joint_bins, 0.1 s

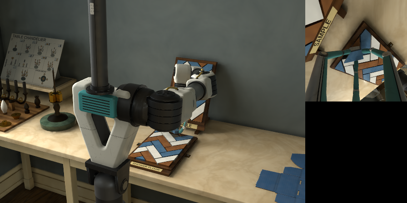R joints 86 3 -102 35 -78 90 21, 633 16 53, -21 -2 -98, -96 -17 21, 39, tips 0 -26 198, 24 13 199, -21 12 199. Torso joints 389. Base. Camera -945 -665 916, 82 42 -38, 46 -89 0

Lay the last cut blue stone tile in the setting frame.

128 129 128 129 128 127 129 35 128 128 128 128 128 128 128 128 128 128 128 128 128
